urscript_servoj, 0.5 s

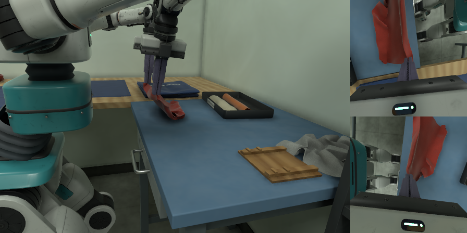R joints 109 24 -96 113 -67 73 0, 336 3 935, -9 22 -97, 99 -6 -10, 2. L joints 110 58 -99 121 -70 92 -31, 352 224 932, -10 -5 -99, -99 6 10, 2. Torso joints 290. Base. Camera 163 -715 1087, 30 90 -31, 95 -31 3
servoj([1.9055, 0.4267, -1.6817, 1.9787, -1.1762, 1.2654, -0.0024]) # right
rq_move(251) # right
servoj([1.9256, 1.0111, -1.7259, 2.1048, -1.2201, 1.6046, -0.5413]) # left
rq_move(250) # left
set_torso([0.290])
set_base([0.000, 0.000, 0.0000])

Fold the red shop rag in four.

servoj([1.9758, 0.4190, -1.5543, 1.8809, -0.9370, 1.4252, -0.0270]) # right
rq_move(255) # right
servoj([2.0640, 0.9692, -1.6755, 2.0047, -0.9703, 1.7938, -0.5357]) # left
rq_move(246) # left
set_base([0.000, 0.000, -0.0001])
